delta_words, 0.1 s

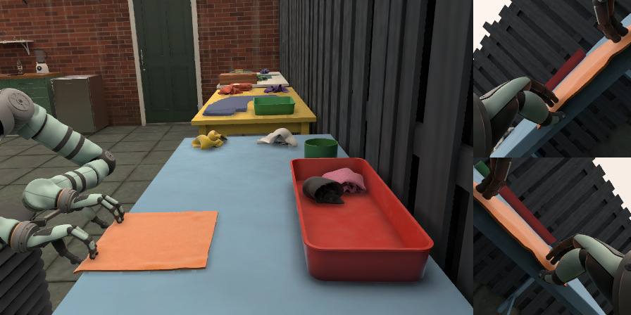R -336 422 713, 65 76 -4, 76 -65 -4, 22, tips 13 21 104, 18 56 105, 3 56 105. L -328 422 875, 64 77 -3, -77 64 3, 20, tips 13 -23 105, 18 -55 106, 4 -56 106. Base. Camera 425, -1 29 96, 100 4 0

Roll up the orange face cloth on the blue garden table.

R right 2 up 2 tipaway 0 close 9t500504500i500495500m500494500 L right 2 up 1 tipaway 0 close 11t499496500i500508499m500507499 B500500500
